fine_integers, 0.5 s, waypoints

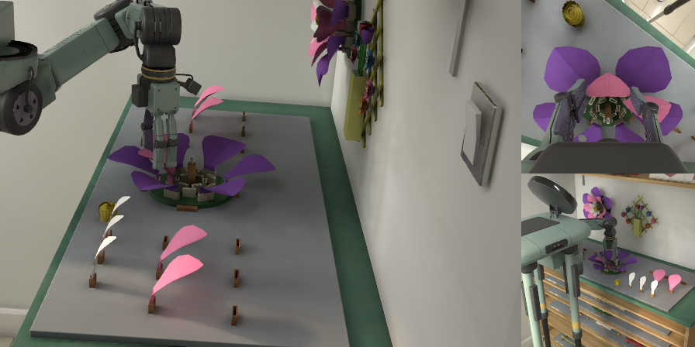R 523 -35 106, 0 1 -100, -50 87 1, 69. Base. Camera 668 -1512 695, 4 92 -39, 100 -1 8
52308,-3492,10570,8054,-30358,-85,6922,0,0,0

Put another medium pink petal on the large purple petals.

52230,-3483,10521,8050,-30361,-84,7326,0,3,1
